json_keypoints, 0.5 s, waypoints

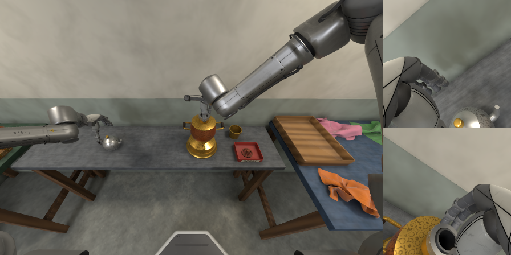R 638 -59 252, 0 1 -100, 100 -9 0, 46, tips 13 19 134, 26 80 136, 7 82 136, -11 75 132. L 637 484 131, 0 0 -100, -100 3 0, 104, tips 9 10 133, 25 -111 135, 7 -113 135, -12 -113 132. Base. Head 0 46. Camera 136 2 684, 69 0 -72, 0 -100 0
{"right": {"points": [637.9, -60.6, 372.0, 605.4, -56.4, 252.0, 671.0, -62.2, 252.1], "thumb": [13.4, 19.0, 133.9], "index": [25.7, 80.3, 135.6], "middle": [6.8, 81.9, 135.9], "ring": [-11.1, 74.7, 131.7]}, "left": {"points": [636.6, 484.2, 250.8, 574.9, 485.6, 130.7, 698.5, 482.2, 130.8], "thumb": [8.8, 9.8, 133.1], "index": [25.3, -110.8, 135.4], "middle": [6.5, -112.6, 135.4], "ring": [-11.6, -113.3, 131.5]}, "base": [0.0, 0.0, 0.000], "head": [0.000, 0.800]}

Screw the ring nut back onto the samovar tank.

{"right": {"points": [640.4, -59.4, 370.9, 631.8, -36.0, 250.8, 649.6, -84.0, 251.1], "thumb": [15.4, 43.0, 128.9], "index": [23.9, 67.6, 132.6], "middle": [6.8, 72.0, 133.6]}, "left": {"points": [636.8, 484.2, 250.6, 575.1, 485.8, 130.6, 698.7, 482.4, 130.6], "thumb": [8.6, 9.1, 133.2], "index": [25.3, -112.2, 135.8], "middle": [6.4, -112.9, 135.8], "ring": [-11.5, -113.5, 131.5]}}
